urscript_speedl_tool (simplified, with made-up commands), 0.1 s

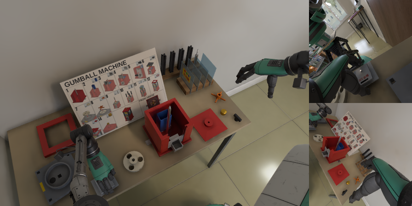R 358 607 475, -1 100 0, -82 -1 58, 96, tips 15 -12 123, 21 106 124, 4 106 125, -13 107 122, -28 104 102. L -194 890 224, 9 99 -13, -54 16 83, 82, tips 15 2 125, 24 -95 126, 6 -95 125, -10 -40 66, -21 -39 59. Base. Camera 925, 1 83 56, 100 -1 0

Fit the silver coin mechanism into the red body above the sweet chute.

right: speedl(in_tool([0.000, 0.000, 0.000, 0.00, 0.00, 0.00]), a=5)
right: rq_move(0)
right: set_thumb([0.000, 0.000, 0.000])
right: set_index([0.000, 0.000, 0.000])
right: set_middle([0.000, 0.000, 0.000])
right: set_ring([0.000, 0.000, 0.000])
right: set_little([0.000, 0.000, 0.000])
left: speedl(in_tool([0.003, -0.008, 0.021, 0.00, 0.00, 0.00]), a=5)
left: rq_move(38)
left: set_thumb([0.000, 0.000, 0.000])
left: set_index([0.000, 0.000, 0.000])
left: set_middle([0.000, 0.000, 0.000])
left: set_ring([0.000, 0.000, 0.000])
left: set_little([0.000, 0.000, 0.000])
set_base([0.000, 0.000, 0.00])
